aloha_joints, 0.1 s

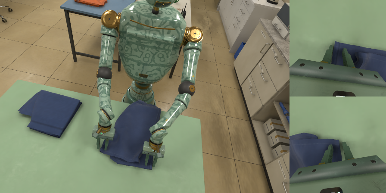R joints 41 0 -23 59 29 -84 44, 617 -138 817, 41 0 -91, 1 -100 0, 31. L joints 61 8 -64 41 56 -66 54, 655 137 817, 42 0 -91, -1 -100 -1, 31. Torso joints 375. Base. Camera 1045 30 1756, -68 1 -74, -14 98 14
[1.061, 0.132, -1.119, 0.724, 0.970, -1.150, 0.937, 0.28, 0.722, -0.005, -0.397, 1.036, 0.503, -1.461, 0.771, 0.28, 0.375, 0.000, 0.000, 0.000]

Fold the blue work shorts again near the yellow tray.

[1.062, 0.123, -1.124, 0.705, 0.964, -1.146, 0.934, 0.26, 0.723, -0.008, -0.403, 1.024, 0.494, -1.455, 0.773, 0.26, 0.375, 0.000, 0.000, 0.000]
